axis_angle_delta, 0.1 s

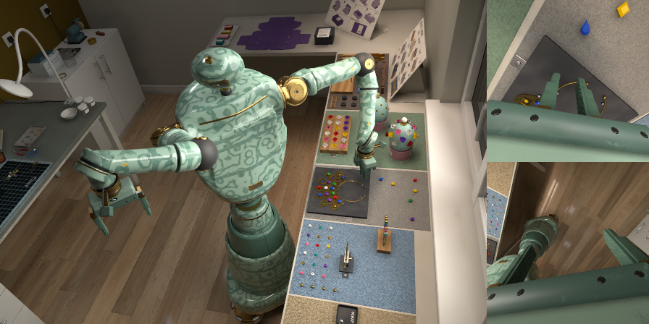R 362 -448 585, 0 0 -100, 0 -100 0, 110. L 184 484 54, 0 0 -100, 97 -24 0, 27. Base. Camera 1184 -343 1397, -70 21 -68, 43 89 -16

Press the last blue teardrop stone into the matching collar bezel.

right position: 0.0 0.0 0.0
left position: 1.9 5.0 -0.9; rotation: 0.00 0.00 1.00 8.0
base: 0.0 0.0 0.0
